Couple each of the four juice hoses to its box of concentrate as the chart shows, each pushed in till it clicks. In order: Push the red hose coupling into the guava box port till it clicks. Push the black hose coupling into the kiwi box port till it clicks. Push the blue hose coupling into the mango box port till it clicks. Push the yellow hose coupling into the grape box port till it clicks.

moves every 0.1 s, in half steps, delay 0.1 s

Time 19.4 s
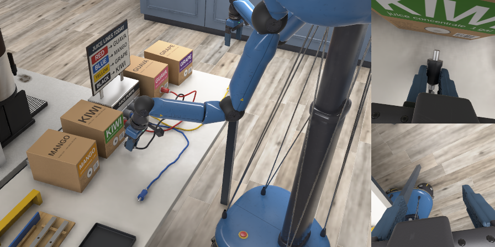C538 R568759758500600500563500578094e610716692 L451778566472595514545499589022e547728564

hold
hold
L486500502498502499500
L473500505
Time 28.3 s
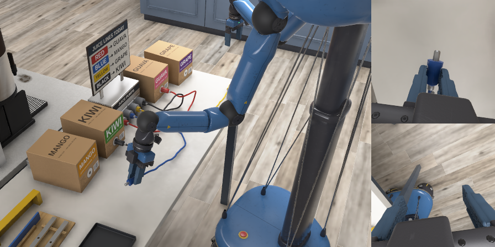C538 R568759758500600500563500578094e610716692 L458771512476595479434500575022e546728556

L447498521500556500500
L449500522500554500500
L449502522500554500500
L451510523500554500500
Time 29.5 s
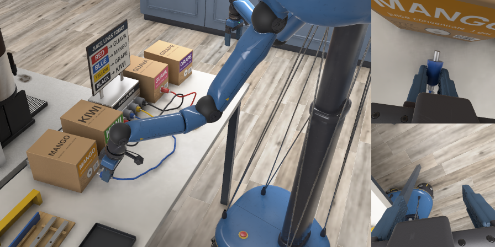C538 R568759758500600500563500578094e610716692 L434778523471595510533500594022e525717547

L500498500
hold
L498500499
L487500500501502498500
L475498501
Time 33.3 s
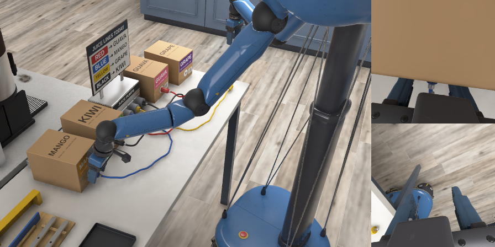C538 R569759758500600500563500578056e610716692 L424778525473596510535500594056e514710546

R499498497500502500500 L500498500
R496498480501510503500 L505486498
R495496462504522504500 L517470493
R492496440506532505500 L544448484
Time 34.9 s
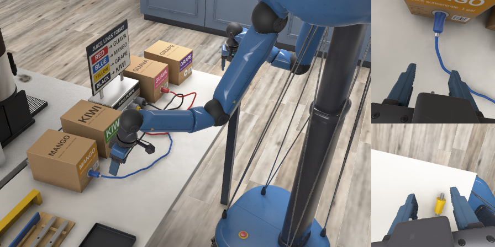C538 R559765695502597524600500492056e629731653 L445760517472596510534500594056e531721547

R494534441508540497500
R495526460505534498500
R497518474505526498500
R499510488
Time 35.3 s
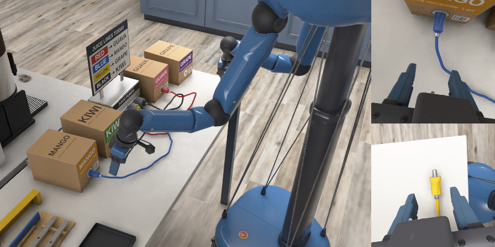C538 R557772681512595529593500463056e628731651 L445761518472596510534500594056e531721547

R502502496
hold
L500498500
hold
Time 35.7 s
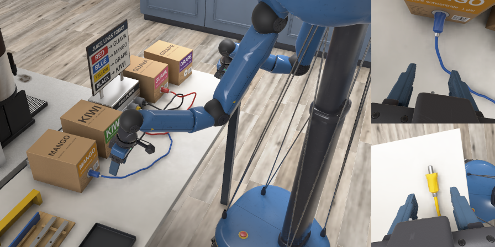C538 R557773680514594530591500458056e628731651 L445760518472596510534500594056e531721547

R500500500500502500500
R501506503
R502518505
R506532510
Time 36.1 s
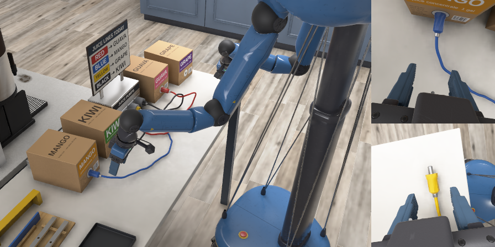C538 R558774680514594530591500458056e628731651 L445760517472596510534500594056e531721547

R508544515
R508544515500502500500
R506534510
R504520506
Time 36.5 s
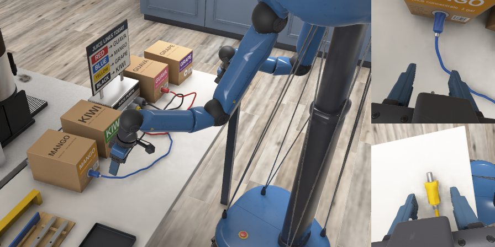C538 R559783683515594529590500457056e629731651 L445760518472596510534500594056e531721547

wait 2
R500500500500500500460
R500500500500500500460
R500500500500500500460
hold
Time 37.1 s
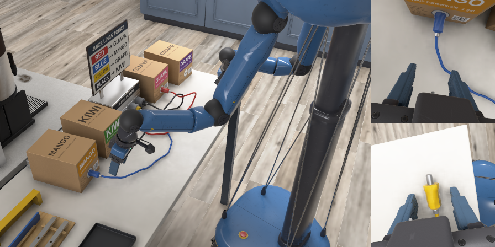C538 R559785683514594530590500457056e630731651 L445760517472596510534500594056e531721547

R500500500500500500460
R502500501498500499461
R503500499
hold
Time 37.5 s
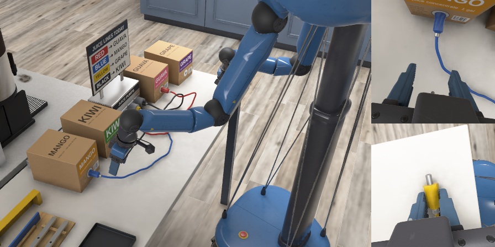C538 R559785683514595529590500457023e629731651 L445760517472596510534500594056e531721547

R500498500
R500482500
R497466501502498501500
R492454503502486501500
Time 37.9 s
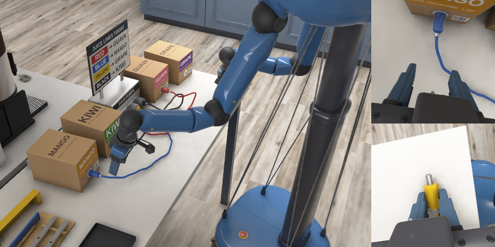C538 R559783683514595529590499457022e629731651 L445760518472596510534500594056e531721547

R486448506500472500500
R472452511498460499500
R459462515498450499500
R450476520500446500500
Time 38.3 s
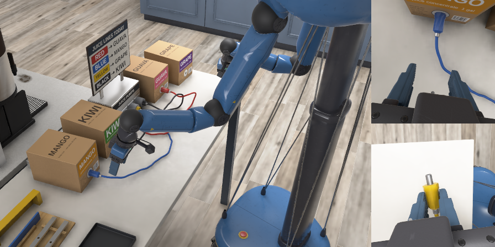C538 R556773685508595531597500475022e628731651 L445760517472596510534500594056e531721547

R442488523499446502500
R440494522499446502500
R440498522499446502500
R440500522500446500500
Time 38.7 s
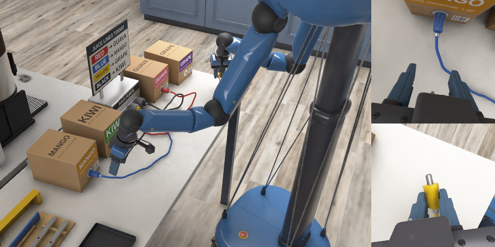C538 R543770689495595531599500517022e623730653 L445760518472596510534500594056e531721547

R439504519500444500500
R444512519499446502500
R446520518499446502500
R452524516500446500500
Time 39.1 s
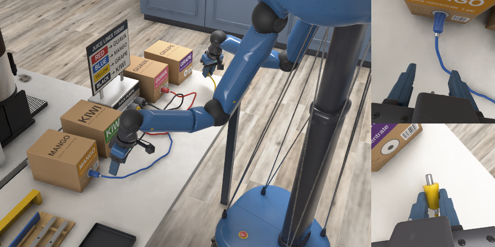C538 R530771694483595526583500555022e616728656 L445760517472596510534500594056e531721547

R460528514500448500500
R471524510499456502500
R482518505500466500500
R493510501500482500500
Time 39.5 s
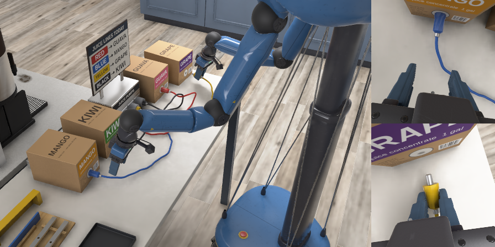C538 R521777697474595517556500583022e611727659 L445760518472596510534500594056e531721547

hold
hold
hold
hold
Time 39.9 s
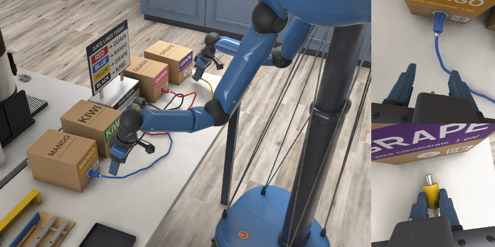C538 R520778697473595515550500587022e610727660 L445760517472596510534500594056e531721547

hold
R490498511
R482498518499500497500
R479498519
R483500516
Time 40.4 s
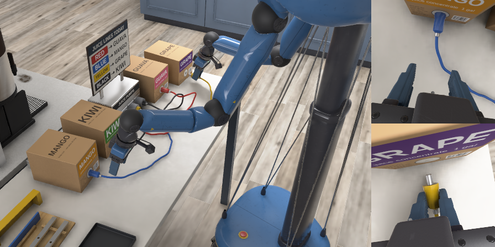C538 R518778699474595515550500587022e608726661 L445760517472596510534500594056e531721547

R488498510500502500500
R491498505
R491498505
R493498505
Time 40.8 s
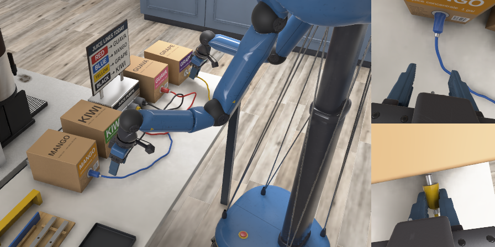C538 R515778701475596515551500586022e604724663 L445760518472596510534500594056e531721547

R493500505
R489500508
R487500509
R483500512
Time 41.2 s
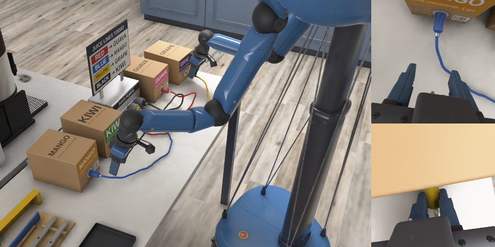C538 R513778702475596515550500586022e602723664 L445760517472596510534500594056e531721547

R483500512
R482500513
R477500515
R473500518
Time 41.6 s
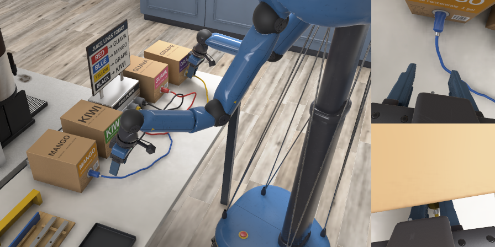C538 R512778703476596514550500586022e600722665 L445760517472595510534500594056e531721547

hold
hold
R489500508
R496500504
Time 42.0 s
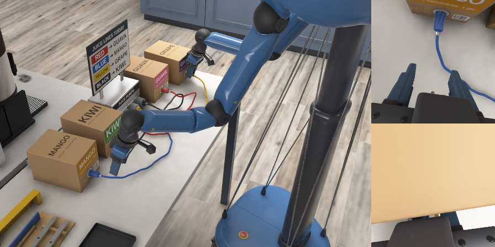C538 R511778704477596514550500586022e598721666 L446760517472595510534500594056e531721547

R501500503
R503500499
R503500499
hold
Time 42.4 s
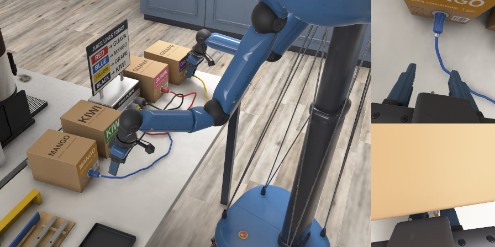C538 R511778704475596515550500586022e600722665 L445760518472596510534500594056e531721547

hold
R503500499500500500534
hold
hold
hold
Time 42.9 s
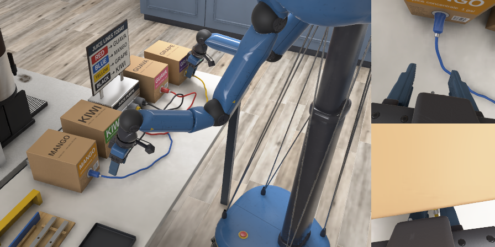C538 R511778704474596515550500586022e600722665 L445760518472596510534500594056e531721547

hold
hold
hold
hold
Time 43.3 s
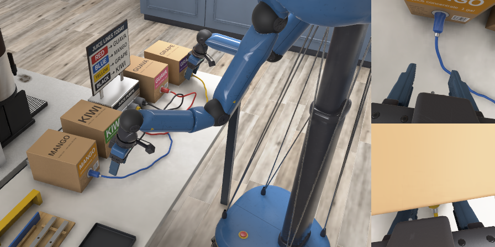C538 R512778703474596515550500586056e601722665 L445760517472596510534500594056e531721547

R503492499
R508478497
R515466492
R525460486
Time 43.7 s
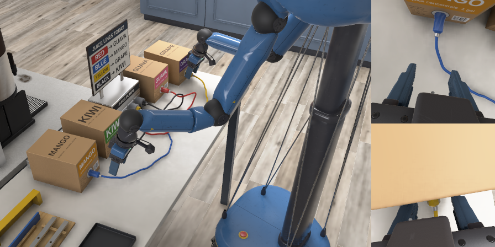C538 R512776703475596515550500586056e601723664 L445760518472596510534500594056e531721547

R537458478
R550458471
R556462468
R556472468
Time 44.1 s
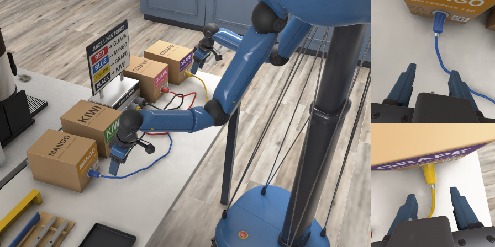C538 R520767699474595515550500586056e608726661 L445760518472596510534500594056e531721547

R547482472
R535488479
R520494487
hold
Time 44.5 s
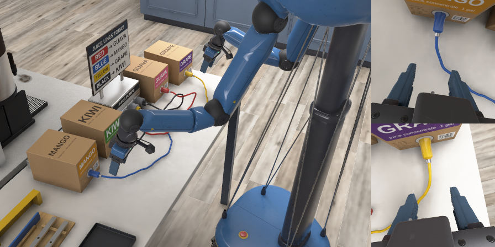C538 R531762692474595515551500586056e617729657 L445760517472596510534500594056e531721547

hold
R502500501
hold
hold
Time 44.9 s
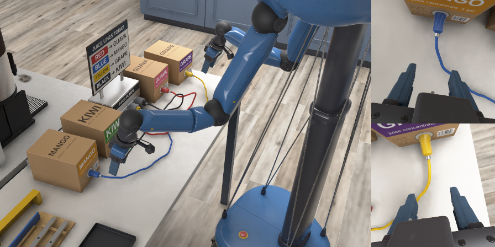C538 R531762692475596515550500586056e618729657 L445760518472596510534500594056e531721547

hold
hold
hold
hold
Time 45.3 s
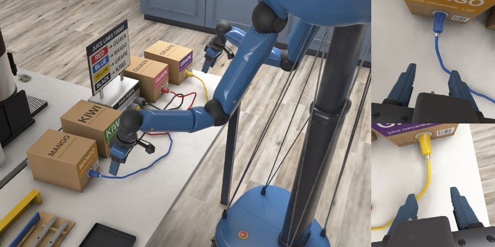C538 R532762692475596515550500586056e618729657 L445760517472596510534500594056e531721547

hold
hold
hold
hold
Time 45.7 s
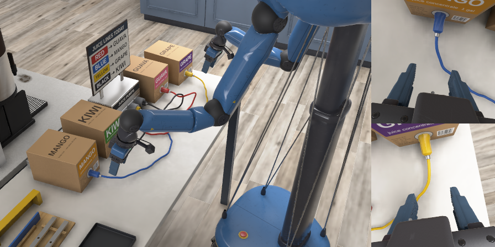C538 R532762692475596515550500586056e618729657 L445760518472596510534500594056e531721547

done
